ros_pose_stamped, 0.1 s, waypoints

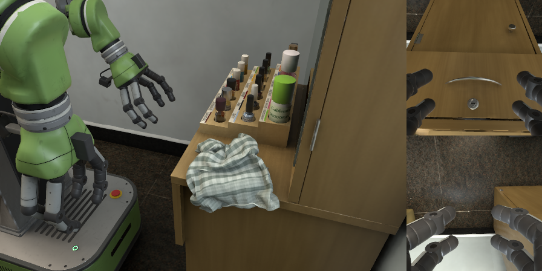R 452 -362 211, 0 0 -100, 0 100 0, 37, tips 19 -27 147, 18 27 147, -18 26 147, -18 -27 146. L 412 5 162, 58 0 -82, 0 100 0, 89, tips 19 53 147, 18 -52 147, -18 -53 147, -18 53 147. Base. Camera 725 -613 564, -24 78 -57, 95 30 1
right_pose: {position: {x: 0.4523, y: -0.3618, z: 0.2115}, orientation: {x: 0.000, y: -1.000, z: 0.000, w: 0.001}}
right_gripper: {position: 0.0374}
right_thumb: {thumb_x: 0.0187, thumb_y: -0.0268, thumb_z: 0.1466}
right_index: {index_x: 0.0184, index_y: 0.0266, index_z: 0.1468}
right_middle: {middle_x: -0.0184, middle_y: 0.0262, middle_z: 0.1467}
right_ring: {ring_x: -0.0184, ring_y: -0.0267, ring_z: 0.1465}
left_pose: {position: {x: 0.4115, y: 0.0046, z: 0.1621}, orientation: {x: -0.001, y: 0.953, z: 0.000, w: 0.304}}
left_gripper: {position: 0.0894}
left_thumb: {thumb_x: 0.0187, thumb_y: 0.0529, thumb_z: 0.1467}
left_index: {index_x: 0.0184, index_y: -0.0524, index_z: 0.1466}
left_middle: {middle_x: -0.0184, middle_y: -0.0529, middle_z: 0.1469}
left_ring: {ring_x: -0.0184, ring_y: 0.0527, ring_z: 0.1467}
base: {forward: 0.0000, left: 0.0000, turn_left: 0.000}

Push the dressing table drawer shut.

right_pose: {position: {x: 0.4527, y: -0.3617, z: 0.2114}, orientation: {x: 0.008, y: -1.000, z: 0.001, w: 0.002}}
right_gripper: {position: 0.0383}
right_thumb: {thumb_x: 0.0187, thumb_y: -0.0272, thumb_z: 0.1467}
right_index: {index_x: 0.0184, index_y: 0.0266, index_z: 0.1469}
right_middle: {middle_x: -0.0184, middle_y: 0.0258, middle_z: 0.1462}
right_ring: {ring_x: -0.0184, ring_y: -0.0268, ring_z: 0.1464}
left_pose: {position: {x: 0.4064, y: 0.0049, z: 0.1655}, orientation: {x: -0.003, y: 0.954, z: 0.001, w: 0.299}}
left_gripper: {position: 0.0891}
left_thumb: {thumb_x: 0.0187, thumb_y: 0.0532, thumb_z: 0.1467}
left_index: {index_x: 0.0184, index_y: -0.0527, index_z: 0.1465}
left_middle: {middle_x: -0.0184, middle_y: -0.0531, middle_z: 0.1470}
left_ring: {ring_x: -0.0184, ring_y: 0.0531, ring_z: 0.1467}
base: {forward: 0.0000, left: -0.0002, turn_left: 0.000}
